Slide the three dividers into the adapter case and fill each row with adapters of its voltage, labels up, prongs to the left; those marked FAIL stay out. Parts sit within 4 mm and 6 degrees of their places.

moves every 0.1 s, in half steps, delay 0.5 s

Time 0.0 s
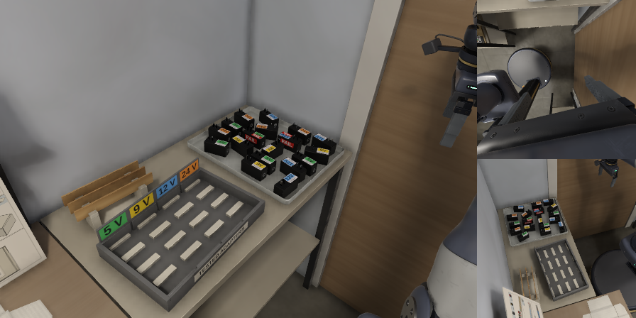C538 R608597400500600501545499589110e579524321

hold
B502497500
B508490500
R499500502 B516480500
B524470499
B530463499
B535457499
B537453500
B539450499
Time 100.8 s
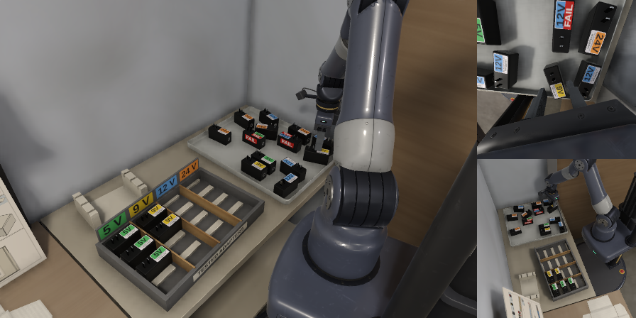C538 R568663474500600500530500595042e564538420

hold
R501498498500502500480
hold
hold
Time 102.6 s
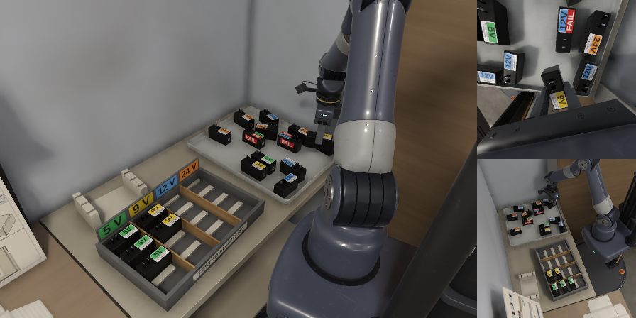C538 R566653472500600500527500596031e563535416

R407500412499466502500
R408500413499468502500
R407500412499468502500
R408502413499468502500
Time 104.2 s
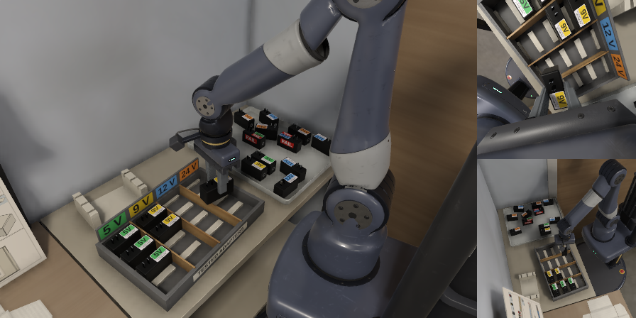C538 R490643401501600501436500577031e545524377

R497528498
hold
hold
hold
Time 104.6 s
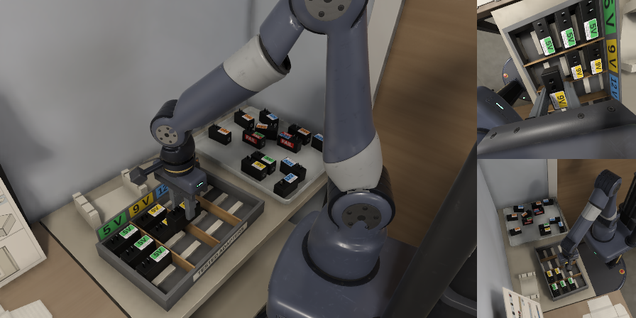C538 R473650386501600500421501561031e530527375

hold
hold
R502498504
hold
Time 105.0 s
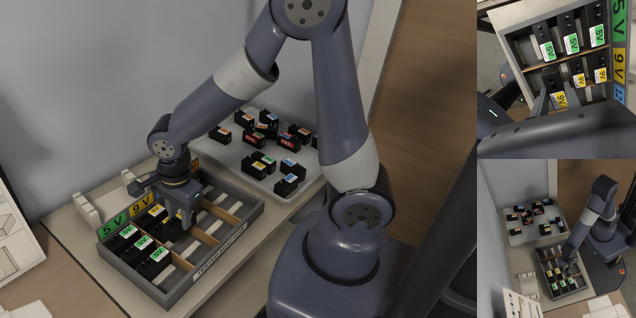C538 R472654385500600500420500560031e524530375

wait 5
R502514501
R500530500
R499540502
R500540500
R502540501
R502538501
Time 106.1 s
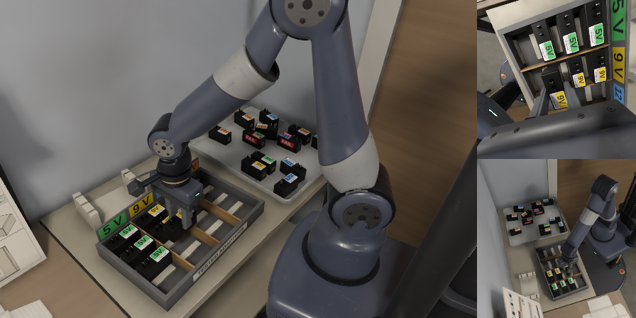C538 R472654385500600500420500560031e524530376

R502532501
R502520501
R502510501
hold
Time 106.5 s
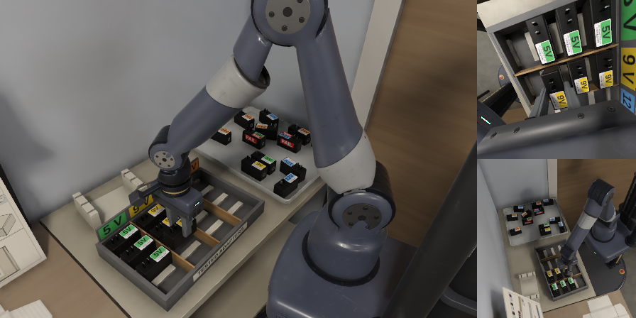C538 R472662386500600500420500560031e518533377

hold
R502498501
hold
hold
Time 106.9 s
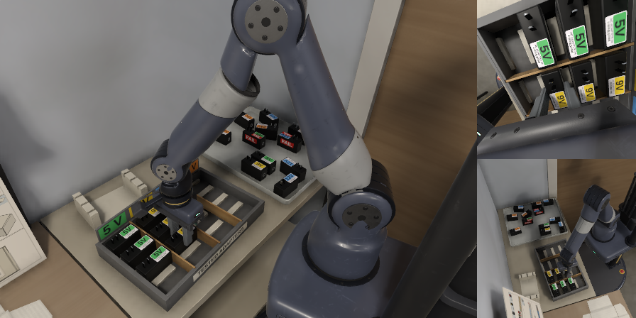C538 R472669386500600500420500560031e512536378

hold
R500500500500500500510
R500500500500500500507
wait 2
R502492501
R503476499
R506456502
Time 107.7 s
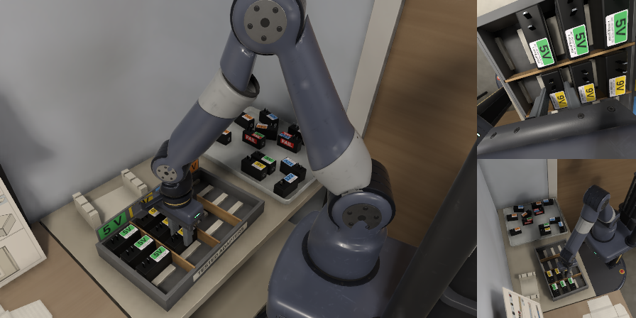C538 R472669386500600500420500560032e512536378

R512434508500502500500
R529426521
R556434543500504500500
R577452558500504500504
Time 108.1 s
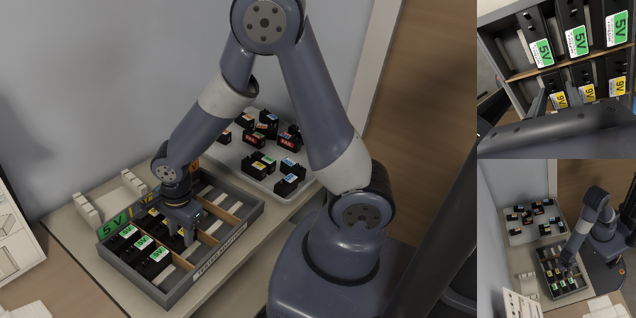C538 R472669386500600500420500560038e512536378

R587474568500504500500
R592490571500504500500
R594498572501504498500
R594500572501504498500
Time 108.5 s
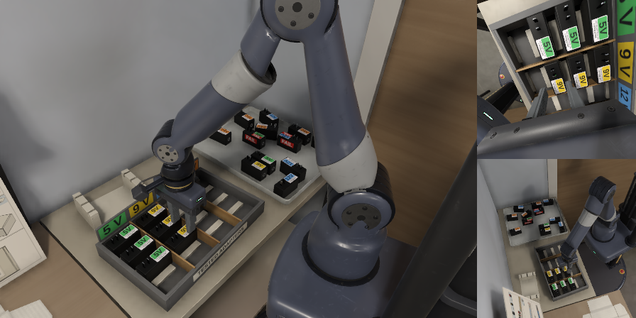C538 R475656388500600500420500560038e524530377

R594502572501504498500
R592502571500504500500
R596502573501504498500
R596502573501504498500
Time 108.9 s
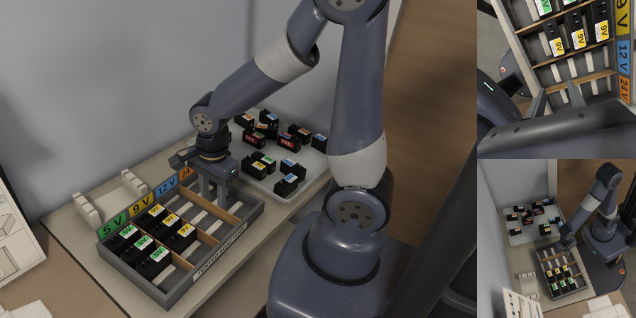C538 R493650401499600500422500563042e541525378

R596508573501504498500
R587518568501504498500
R575532557501504498500
R556542543
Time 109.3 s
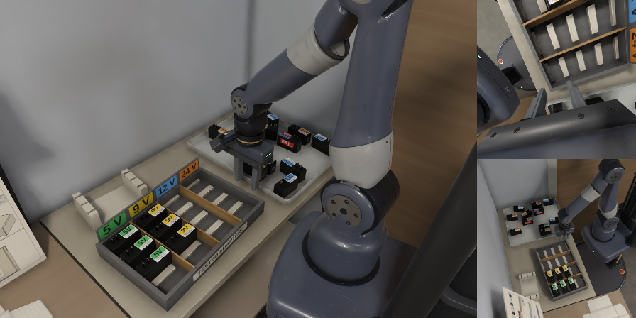C538 R512650416499600500424500565042e549524380

R530546524501502498500
R510538511
R501520503
hold
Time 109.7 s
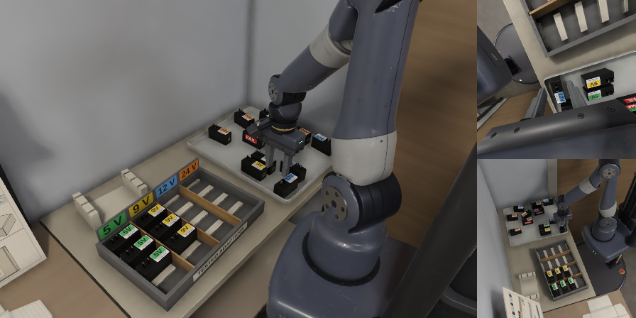C538 R532651431499600500426500568042e552524386

hold
hold
hold
hold
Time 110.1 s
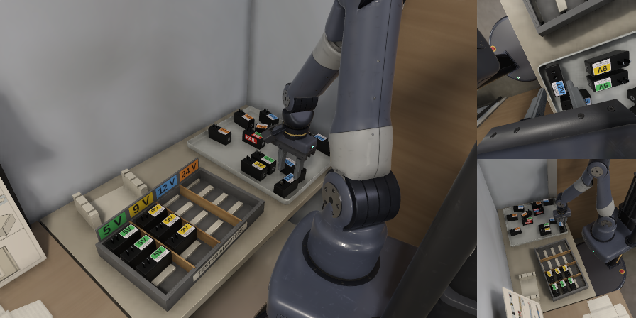C538 R540660436500600500428500569042e551527397

hold
R500518500
R501534498
R498534499
R498526499
R501514498
hold
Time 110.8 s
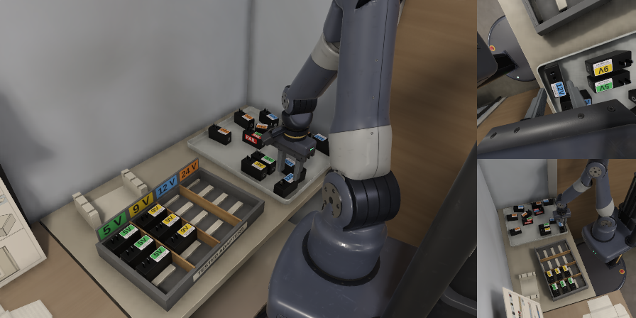C538 R540661436500600500428500569042e551528398

hold
R500500500500500500480
hold
hold
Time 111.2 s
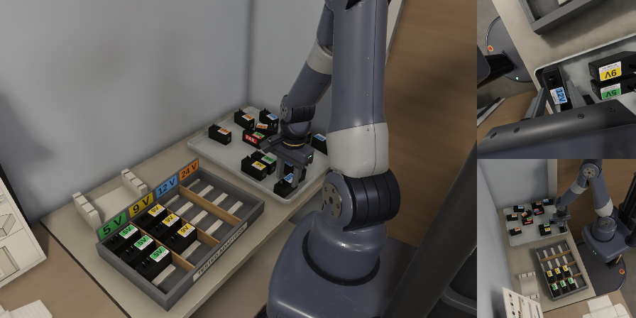C538 R540667436500600500428500569042e549531405

hold
hold
hold
hold
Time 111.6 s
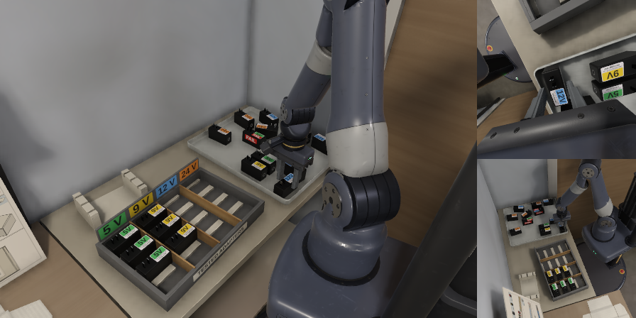C538 R540668436500600500428500569038e549531406

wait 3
R499482497
R499460497
R500436500
R496418500
R472408492
R446414484500496500500
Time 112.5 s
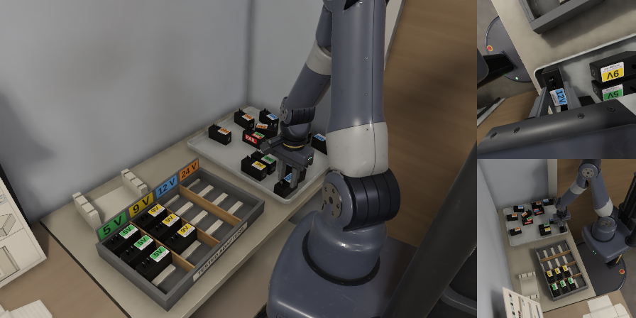C538 R540668436500600500428500569031e549531406

R419436479500494500500
R399464476
R389484474499496502500
R389496474499494502500
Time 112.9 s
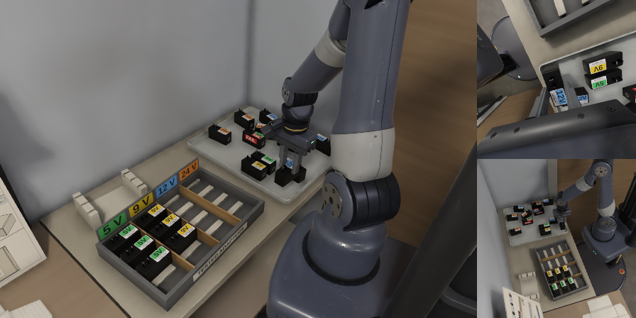C538 R539653436500600500428500569031e553526392

R385502472499494502500
R385502472499496502500
R387502473500496500500
R387502473500494500500
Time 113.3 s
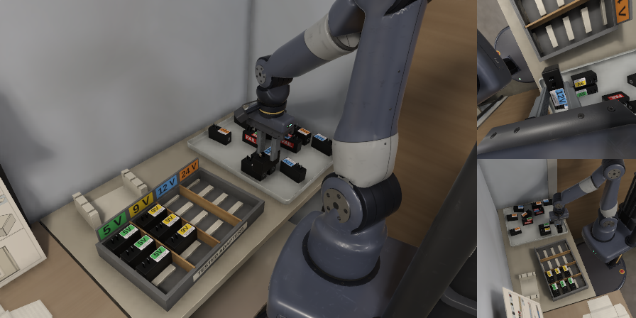C538 R520641431501600501426500567031e553523380

R385506472499494502500
R389514474499496502500
R405530477499496502500
R428542483
